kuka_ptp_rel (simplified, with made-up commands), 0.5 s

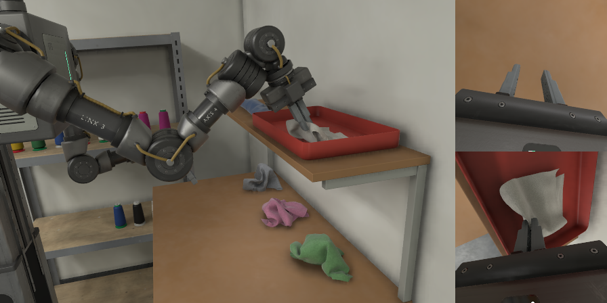R joints 49 0 1 91 -1 -111 -89, 698 -271 414, 47 -1 -88, 88 -1 47, 3. L joints -2 -10 14 109 5 -79 -23, 474 295 94, 45 -1 -89, -1 -100 0, 39. Torso joints 944. Base. Camera 358 -959 592, 20 93 -30, 97 -23 -7

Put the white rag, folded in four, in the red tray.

R: PTP_REL {A1 -0.92, A2 0.00, A3 -0.13, A4 -0.49, A5 -0.15, A6 -0.20, A7 0.16}
R: GRIP(0.0)
